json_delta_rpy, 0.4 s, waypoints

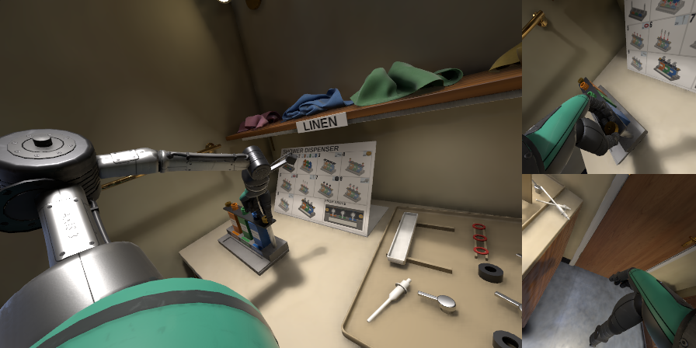R 448 -217 93, 0 0 -100, 100 1 0, 96, tips 15 -12 123, 21 106 124, 4 106 125, -13 107 122, -28 104 102. L 338 611 146, 0 -1 -100, -2 -100 1, 18, tips 18 -30 124, 23 -62 124, 6 -63 125, -10 -42 56, -22 -42 51. Base. Head 67 9. Camera 177 85 439, 32 91 -27, 88 -39 -27

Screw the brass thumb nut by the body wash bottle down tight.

{"right": {"position": {"x": -0.3, "y": 0.2, "z": 0.3}, "rotation": {"roll": 0.0, "pitch": -0.1, "yaw": 0.0}}, "left": {"position": {"x": -1.0, "y": 1.1, "z": 2.6}, "rotation": {"roll": 0.6, "pitch": -0.5, "yaw": -48.9}, "grip": 0.03, "thumb": {"thumb_x": -2.8, "thumb_y": -15.5, "thumb_z": -4.8}, "index": {"index_x": -0.4, "index_y": 4.5, "index_z": -1.7}, "middle": {"middle_x": -0.1, "middle_y": 6.9, "middle_z": -2.8}, "ring": {"ring_x": -0.8, "ring_y": -0.6, "ring_z": -0.7}, "little": {"little_x": 0.6, "little_y": 0.8, "little_z": 0.2}}, "base": {"forward": 0.1, "left": 0.2, "turn_left": 0.0}, "head": {"pan": -0.1, "tilt": 0.0}}
